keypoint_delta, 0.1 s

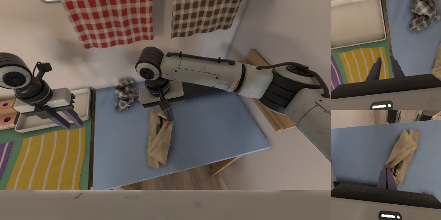R 18 482 295, 21 98 2, -97 21 -10, 2. L -338 472 258, -1 100 4, 98 0 22, 34. Base. Head 0 56. Camera 574, 0 83 56, 100 0 0

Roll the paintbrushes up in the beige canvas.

R511506501501499500510498500 L500500500
